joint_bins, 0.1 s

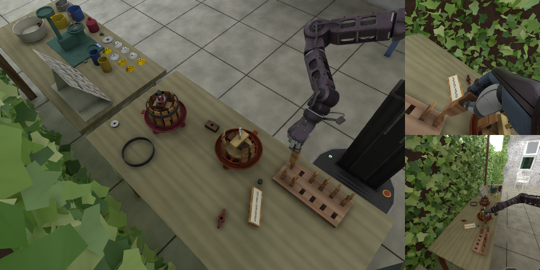R joints 46 65 -65 114 28 -55 69, 508 -250 235, 15 8 -99, 98 -10 15, 4, tips 13 30 104, 21 46 105, 6 47 105, -8 36 47, -18 35 43. Torso joints 807. Base. Camera 1051 -107 1082, -35 -43 -83, -70 71 -7

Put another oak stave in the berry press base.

119 128 133 126 114 114 154 0 128 128 128 128 128 128 128 128 128 128 128 128 128 128 128 128 128 128 128
